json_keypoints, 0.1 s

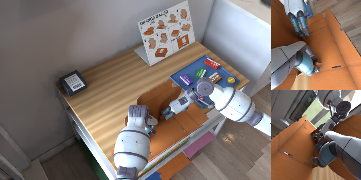R 719 -103 859, 27 14 -95, 12 98 18, 23, tips 21 36 153, 30 80 155, 6 79 154. L 716 73 822, -6 30 -95, -22 92 31, 0, tips 23 -41 153, 30 -60 153, 6 -59 151. Base. Camera 275 486 1996, 48 -37 -79, -60 -80 1
{"right": {"points": [686.1, -119.7, 973.1, 716.0, -124.5, 855.0, 721.4, -82.0, 862.6], "thumb": [21.2, 35.7, 153.0], "index": [29.8, 80.5, 154.7], "middle": [6.1, 78.7, 154.0]}, "left": {"points": [724.0, 36.8, 935.7, 714.1, 82.6, 824.8, 718.6, 64.1, 818.5], "thumb": [22.7, -40.8, 153.1], "index": [29.6, -59.7, 153.2], "middle": [5.8, -59.1, 151.4]}, "base": [0.0, 0.0, 0.000]}

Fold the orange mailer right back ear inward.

{"right": {"points": [677.1, -141.5, 965.9, 708.0, -136.5, 847.8, 713.6, -92.6, 860.1], "thumb": [21.3, 35.6, 153.0], "index": [29.8, 80.8, 154.7], "middle": [5.1, 83.8, 155.0]}, "left": {"points": [724.1, 36.4, 917.7, 713.2, 86.0, 808.5, 717.6, 67.5, 801.6], "thumb": [24.0, -66.5, 144.5], "index": [28.7, -47.3, 147.7], "middle": [6.0, -57.8, 150.7]}, "base": [0.1, 0.2, 0.000]}
